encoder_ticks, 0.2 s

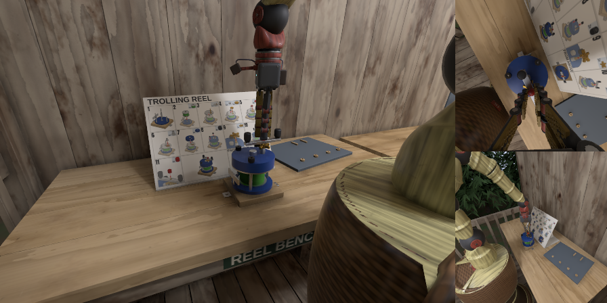R joints 0 -7 35 116 1 36 126, 425 4 185, 0 1 -100, 81 -59 0, 14. Torso joints 280. Camera 9 408 361, 77 -52 -38, -56 -83 -1
2048,1966,2442,3371,2058,2458,3477,14,280

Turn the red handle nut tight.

2046,1965,2441,3372,2055,2456,3794,29,280
